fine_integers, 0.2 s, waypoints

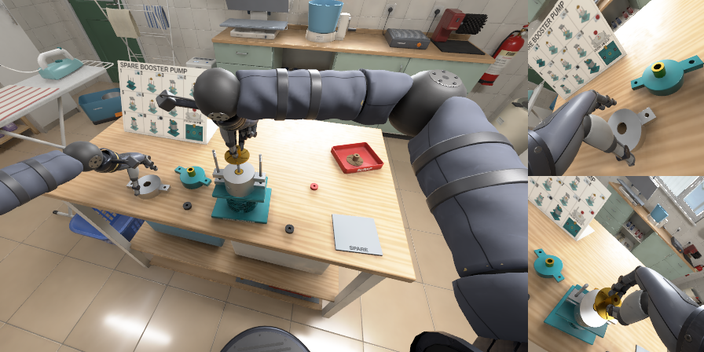R 540 17 243, 0 0 -100, 97 -23 0, 13, tips 15 30 124, 24 58 125, 6 59 125, -10 43 56, -22 42 51. L 640 341 57, 0 0 -100, -97 22 0, 96, tips 15 12 123, 21 -101 126, 4 -106 125, -12 -107 121, -28 -104 102. Base. Head -6 48. Camera 129 -9 586, 67 -7 -74, -11 -99 0
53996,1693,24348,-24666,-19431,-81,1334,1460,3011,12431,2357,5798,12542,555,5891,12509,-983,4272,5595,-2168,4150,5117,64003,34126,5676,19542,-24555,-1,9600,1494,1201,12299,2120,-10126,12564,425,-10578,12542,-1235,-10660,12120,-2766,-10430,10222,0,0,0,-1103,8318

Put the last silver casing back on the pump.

54130,1698,23432,-24714,-19469,-175,53,1716,4925,11822,2137,4627,12074,594,5110,12165,-994,4297,5575,-2122,4111,5204,63932,34251,4752,19326,-24722,-1,9600,1500,1198,12300,2133,-10491,12450,429,-10596,12540,-1224,-10605,12202,-2778,-10529,10174,10,0,1,-1096,8316
